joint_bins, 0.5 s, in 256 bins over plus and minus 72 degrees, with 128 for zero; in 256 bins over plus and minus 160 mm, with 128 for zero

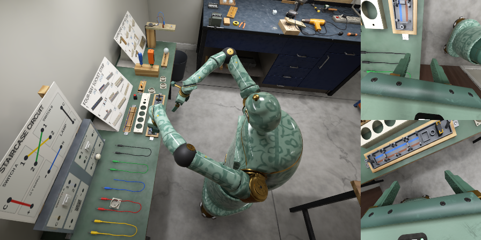R joints 135 47 -126 114 -115 73 45, 549 -240 139, 36 -1 -93, 0 -100 1, 110. L joints 124 0 -121 64 150 -88 169, 584 5 137, 0 0 -100, -100 0 0, 50. Torso joints 231. Base. Camera 378 508 1085, 10 -55 -83, -97 -25 6

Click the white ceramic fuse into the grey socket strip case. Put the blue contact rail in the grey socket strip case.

128 128 128 128 128 128 128 255 128 128 128 128 128 128 128 116 128 146 110 130
